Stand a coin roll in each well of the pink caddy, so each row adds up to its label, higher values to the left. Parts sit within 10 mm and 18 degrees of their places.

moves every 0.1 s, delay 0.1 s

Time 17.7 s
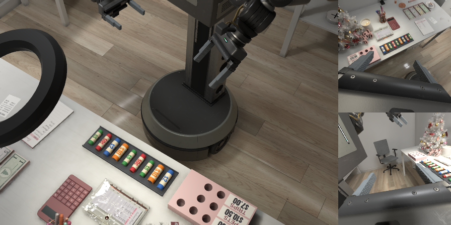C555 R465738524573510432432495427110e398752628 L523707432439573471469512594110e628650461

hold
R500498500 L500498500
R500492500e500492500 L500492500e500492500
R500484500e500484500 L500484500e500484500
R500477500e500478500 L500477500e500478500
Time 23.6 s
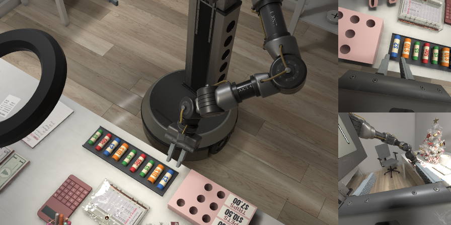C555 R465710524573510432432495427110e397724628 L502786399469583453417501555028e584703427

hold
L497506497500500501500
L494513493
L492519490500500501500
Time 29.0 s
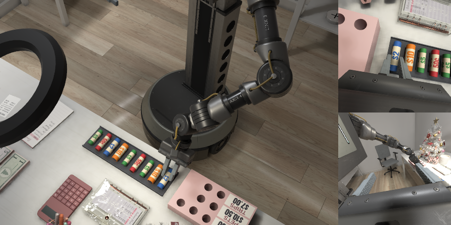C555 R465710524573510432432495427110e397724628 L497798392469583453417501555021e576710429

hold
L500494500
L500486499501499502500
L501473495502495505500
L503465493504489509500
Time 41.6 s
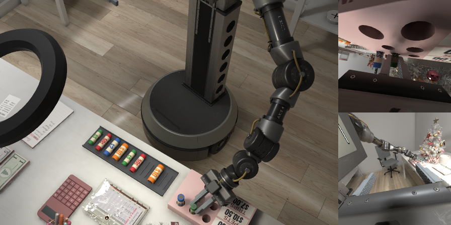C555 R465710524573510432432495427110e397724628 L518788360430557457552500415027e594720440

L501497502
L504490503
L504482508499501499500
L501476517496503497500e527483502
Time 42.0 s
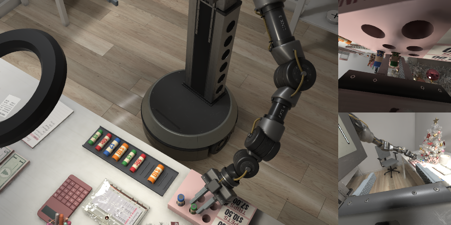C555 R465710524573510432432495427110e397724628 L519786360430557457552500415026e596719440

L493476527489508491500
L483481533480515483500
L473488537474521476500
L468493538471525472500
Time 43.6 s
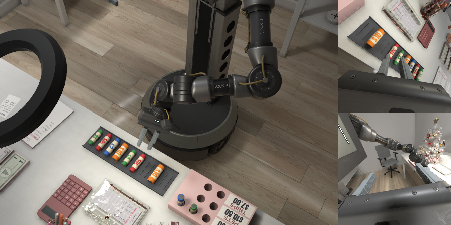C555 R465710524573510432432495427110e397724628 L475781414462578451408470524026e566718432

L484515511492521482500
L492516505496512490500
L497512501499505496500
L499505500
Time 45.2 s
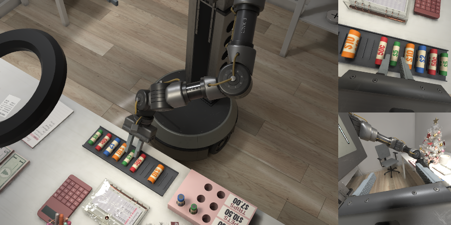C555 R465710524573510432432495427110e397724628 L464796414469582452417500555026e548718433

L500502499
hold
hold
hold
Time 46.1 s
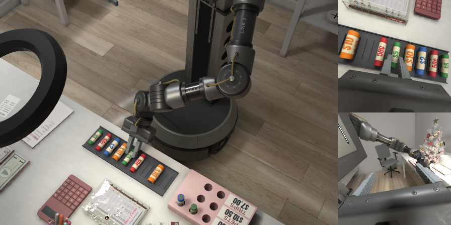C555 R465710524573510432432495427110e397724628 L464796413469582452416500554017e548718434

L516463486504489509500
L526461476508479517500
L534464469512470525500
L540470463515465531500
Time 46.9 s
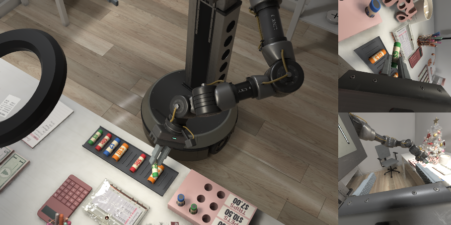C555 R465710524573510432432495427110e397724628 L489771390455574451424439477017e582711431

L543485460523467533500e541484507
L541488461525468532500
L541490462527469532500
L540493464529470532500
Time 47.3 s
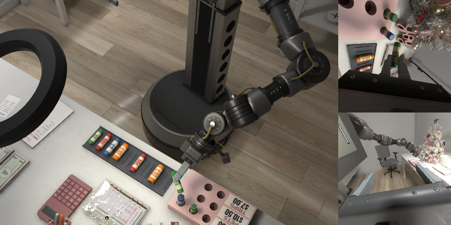C555 R465710524573510432432495427110e397724628 L506765374444568452478432430017e599706434

L539497464530471532500
L536504466531472531500
L533511469530474528500
L526521477525480522500
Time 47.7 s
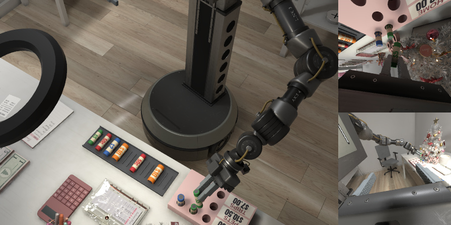C555 R465710524573510432432495427110e397724628 L522765359434561456535472410017e606705436

L518530485518487516500
L509529492509493508500
L503521497
L500511500500499500500
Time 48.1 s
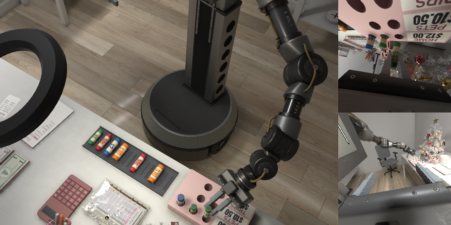C555 R465710524573511432432495427110e397724628 L528776353430557457552500415017e600712437

hold
hold
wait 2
L500503500
L500507500
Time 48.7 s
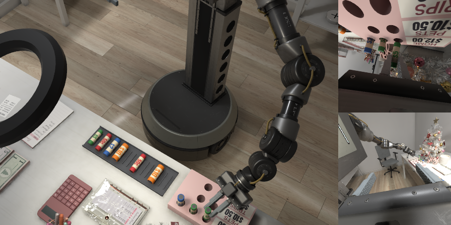C555 R465710524573510432432495427110e397724628 L528778353430557457552500415017e599714438

L500512500
L500516500
L500517500
L500515500
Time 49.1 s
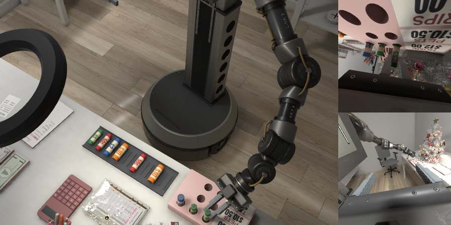C555 R465710524573510432432495427110e397724628 L528783353430557457552500415017e596716438

L500511500
L501506500
L500503500
hold
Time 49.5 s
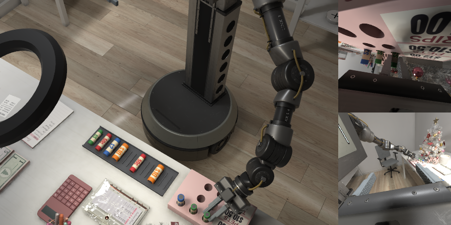C555 R465710524573510432432495427110e397724628 L528788353430557457552500415017e592718438

hold
hold
L500500500500500500511
hold
hold
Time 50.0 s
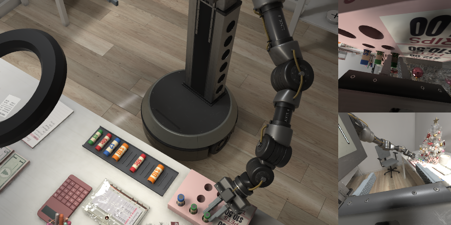C555 R465710524573510432432495427110e397724628 L528788353430557457552500415023e592718438

hold
L501496502
L504490504
L505483508499501499500
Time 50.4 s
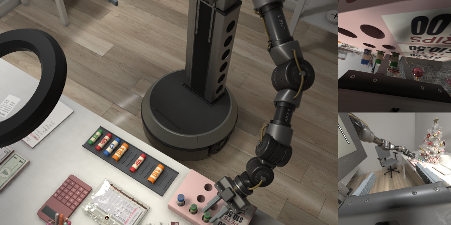C555 R465710524573510432432495427110e397724628 L528787353430557457552500415028e593718438

L502477516497503497500
L494477523491507493503
L485482529484512486500
L476487535477518479500
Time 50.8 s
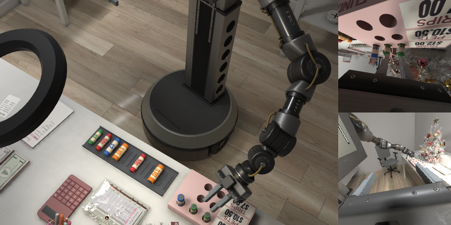C555 R465710524573510432432495427110e397724628 L528778361432558456546488412028e604714441

L469492538472523474500
L465496540470527470500
L463499540470529469500
L462500539471531468500
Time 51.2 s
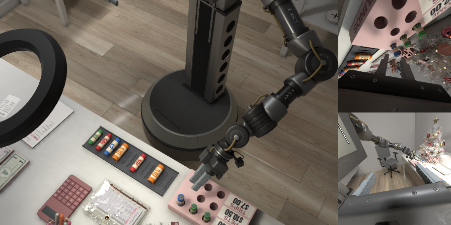C555 R465710524573510432432495427110e397724628 L515775376440565453503443418031e608710440

L462502539473532467500
L463503537474532467500
L463505536476533467500e464509489
L463507535478535467500e458508488
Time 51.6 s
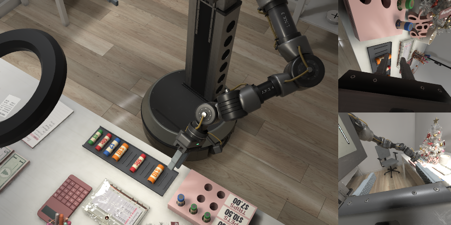C555 R465710524573510432432495427110e397724628 L500777392451572451442431457031e599713437

L464508533479535467500
L465510532481536467500
L467511529483537468500
L471512524485535470500
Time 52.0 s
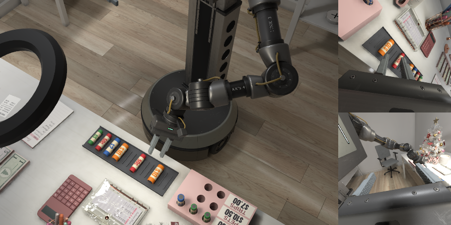C555 R465710524573510432432495427110e398724628 L485780406461578451408463514031e581716433

L476514519488531474500
L483515512492523481500
L491516505496513489500
L496512501498505496500
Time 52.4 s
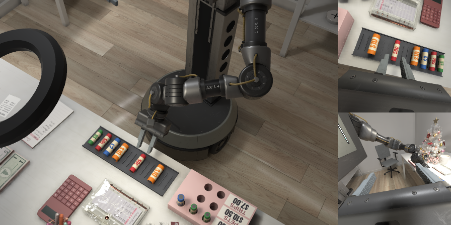C555 R464710524573510432432495427110e397724628 L476786412469582452415498553031e563717431

L499506500
L500501500500500500500
hold
hold
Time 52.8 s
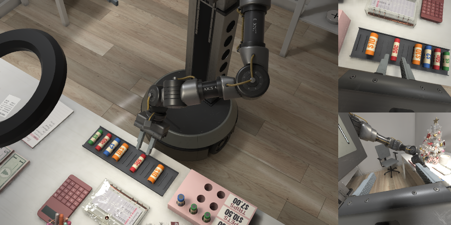C555 R465710524573510432432495427110e397724628 L476788413469582452416501555031e561718432

L498505498
L496510495501500501500
L494514492
L494515491
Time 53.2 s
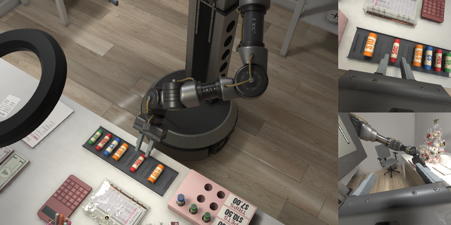C555 R465710524573510432432495427110e397724628 L474791411469582453416500555031e560718432

L494515491
L496512493
L497507496
L498504498500500500468
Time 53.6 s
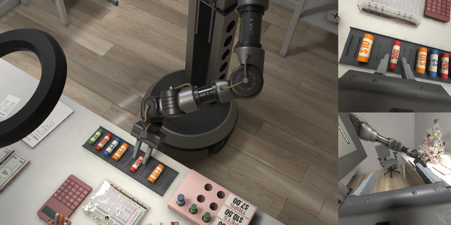C555 R465710524573510432432495427110e397724628 L472797408469582453416500555031e557719433

hold
hold
hold
hold
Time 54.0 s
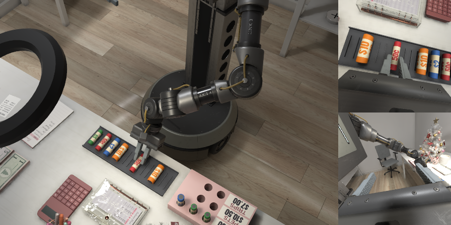C555 R465710524573510432432495427110e397724628 L472797407469582453416500555019e557720433

hold
L500499500
L500493500
L501485499500499501500
L506474495501495504500
L513467491504489509500
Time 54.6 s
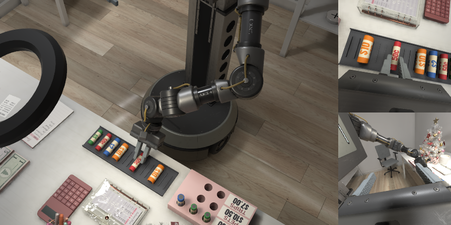C555 R465710524573510432432495427110e397724628 L472795407469582453416499554019e557719433

L521467485508479517500
L527473481511471524500
L532480478514466529500
L533484477516466531500
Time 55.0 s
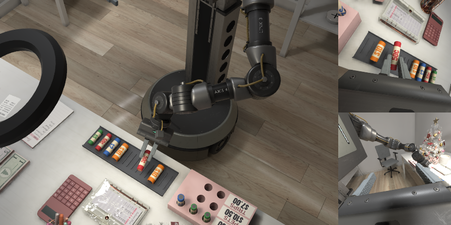C555 R465710524573510432432495427110e397724628 L480782402464580452407475528019e570716431

L534487476518465532500
L533489477519467531500
L533491477520467531500
L533492477522468531500e536490509
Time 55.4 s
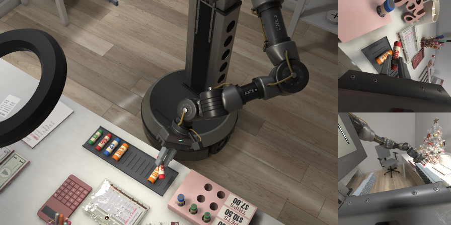C555 R465710524573510432432495427110e397724628 L493777392453574451427437474019e590715435

L533494477523469531500e532489508
L533494477525470531500
L532496478526471531500
L531497478527472530500
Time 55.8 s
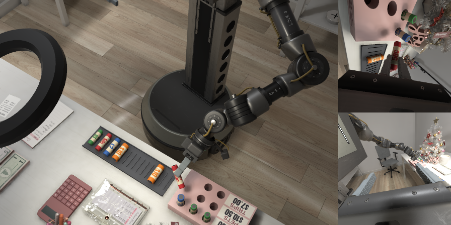C555 R465710524573510432432495427110e397724628 L507774383444567452480432429019e604711438

L530500479529473530500
L527501481529475528500
L523503484527479525500
L518505488522483520500
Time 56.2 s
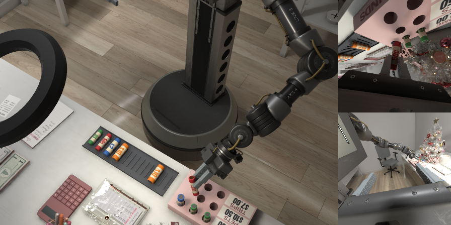C555 R465710524573510432432495427110e397724628 L519774374434561455533469411019e611710442

L512507492514489513500
L506508496507494507500
L502506499
L501503500501499500500
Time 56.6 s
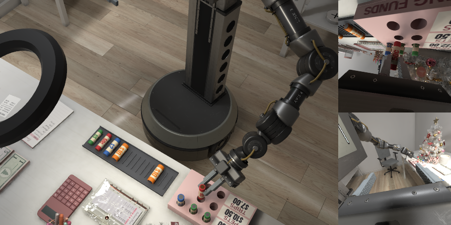C555 R465710524573510432432495427110e397724628 L524776370430556457552499415019e611713444

hold
L500499500500500500500
hold
L500501500
L500505500501500500500
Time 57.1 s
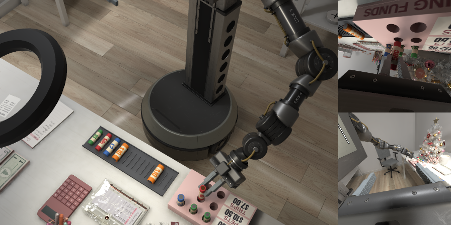C555 R465710524573510432432495427110e397724628 L525777370430557456553500415019e611713445

L499510500
L499514500501500500500
L500516501
L501516500
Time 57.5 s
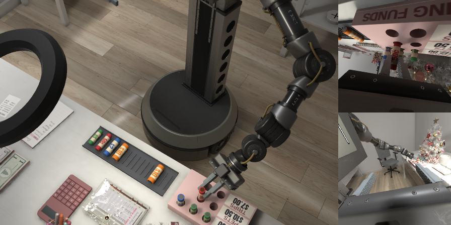C555 R465710524573510432432495427110e397724628 L524781370430557457553501415019e609716445

L500513500
L499509501
L500505500
hold
